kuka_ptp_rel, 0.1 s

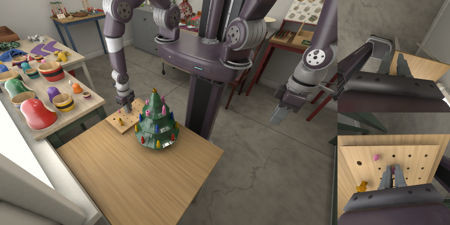R joints 7 38 65 73 1 4 -109, 358 -227 817, 0 0 -100, -98 -18 0, 12. L joints 64 11 20 132 0 17 -148, 171 416 1051, 0 -1 -100, 99 11 0, 22. Torso joints 828. Base. Camera 695 363 1429, -55 -46 -70, -65 76 1

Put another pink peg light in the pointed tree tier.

R: PTP_REL {A1 -0.01, A2 -2.24, A3 0.17, A4 1.74, A5 -0.21, A6 0.32, A7 0.22}
R: GRIP(9.4)
L: PTP_REL {A1 0.06, A2 0.01, A3 0.01, A4 0.00, A5 0.04, A6 -0.03, A7 -0.10}
